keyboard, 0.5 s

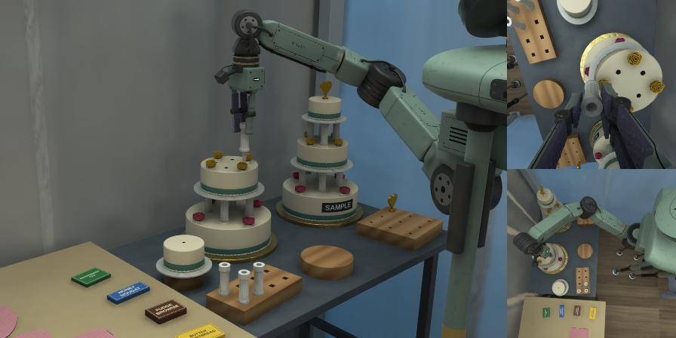R -13 380 1587, 0 100 -1, -60 1 80, 23. Base. Camera 727, 1 30 96, 100 -2 0

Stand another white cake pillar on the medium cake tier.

> a28 f6 w97 x1
